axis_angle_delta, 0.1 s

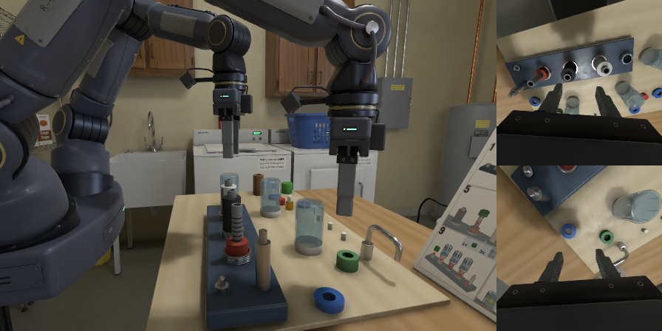R 555 -328 163, 0 0 -100, 60 80 0, 57. L 429 -111 217, 1 0 -100, 39 92 0, 58. Base. Camera 315 -646 280, 27 95 -17, 96 -27 0

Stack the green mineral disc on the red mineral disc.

right position: 3.1 3.1 -3.9; rotation: -0.05 -0.99 -0.10 0.2
left position: 1.2 5.1 1.2; rotation: 0.01 0.03 1.00 11.4
base: 0.0 0.0 0.0
